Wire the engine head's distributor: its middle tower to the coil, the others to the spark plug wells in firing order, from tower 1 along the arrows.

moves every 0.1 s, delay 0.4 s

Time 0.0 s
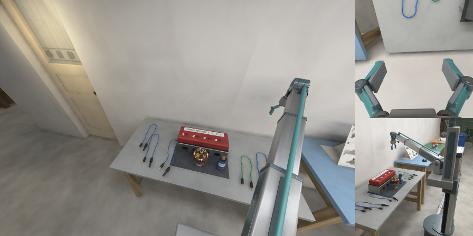C539 R682628420500600500403500523096e668577400

hold
R494501499
R485503496
R470506492500497500500
R454509489499494500500
R443511486498489500500
R438512485497484501500
R437513484496479501500
R437513484495475500500
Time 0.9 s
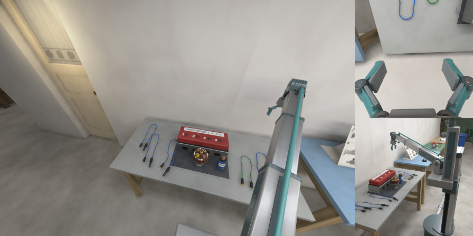C539 R676629418500600500402500521096e664578399

R437513484495472500500
R437512484495470499500
R438512484494469499500
R438512484494468499500
R438512485495468498500
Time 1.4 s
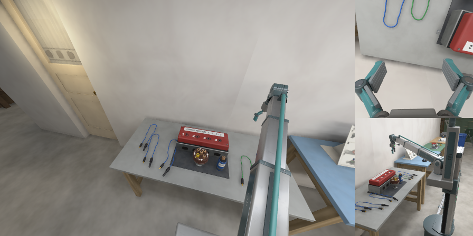C539 R649634411501600495400500493096e639583393

R438512485495468498500
R438512485496469497500
R437513485496469497500
R438513485497470497500
R438512484497470496500
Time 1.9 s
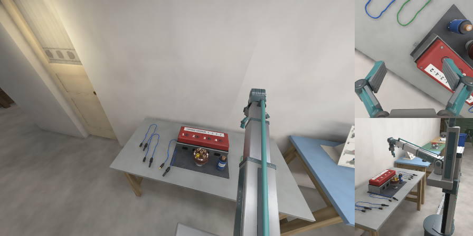C539 R621640403508599489415500447096e611589388

R438512485497473496500
R438512485498476497500
R440512486498481498500
R445511486499486499500
R456509489499492499500
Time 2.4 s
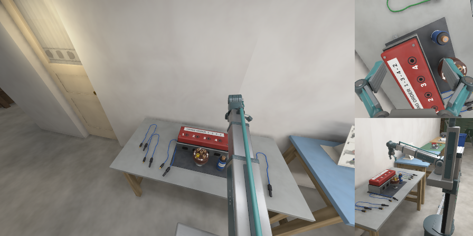C539 R594645396519598489448501414096e582595379

R469506492500496500500
R482503496
R492501498
hold
hold
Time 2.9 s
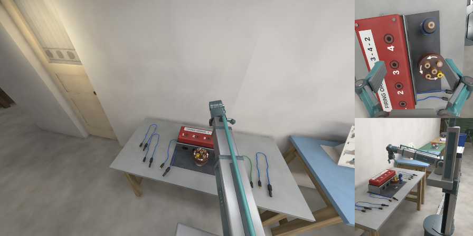C539 R570650390525597492470500405096e557600370

R500500500
R500500500500500500460
R494502500500500500460
R484506501500500500460
R468511501
R452516502500498501460
R441520502500496502461
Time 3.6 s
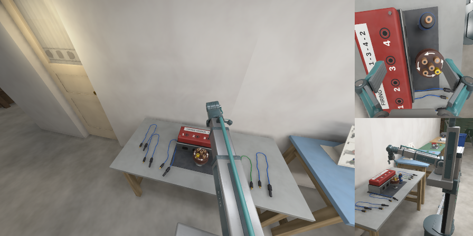C539 R567650389524597493471500404096e553600369

R436522502501494503500
R435523501501491504500
R435523501501488505500
R435523501501485507500
R435523502501484508500
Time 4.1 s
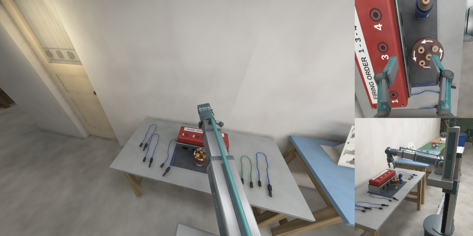C539 R552655389524597493473500404052e541605369

R435523503501483509500
R434522504500482509500
R434520504500481510500
R433520504499480510500
R434519503499480510500
